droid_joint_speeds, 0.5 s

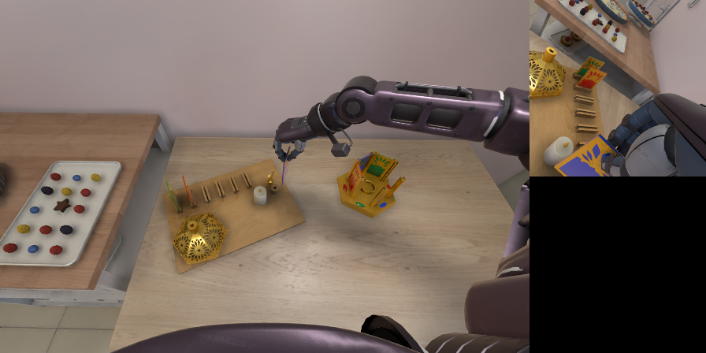R joints 93 48 -103 110 100 -41 -18, 459 -53 217, 2 5 -100, 26 96 5, 0, tips 13 33 104, 19 45 105, 5 45 105, -9 35 48, -18 35 43. Torso joints 673. Base. Head 0 56. Camera 122 -2 632, 56 0 -83, 0 -100 0

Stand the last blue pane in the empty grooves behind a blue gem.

[0.20, 0.71, -0.11, 0.21, -0.10, -0.07, 0.19, 1.00, 0.000, 0.000, 0.000, 0.000, 0.000, 0.000, 0.000, 0.000, 0.000, 0.000, 0.000, 0.000, 0.000, 0.000, 0.000, -0.011, 0.000, 0.000, 0.000, 0.00, 0.00]
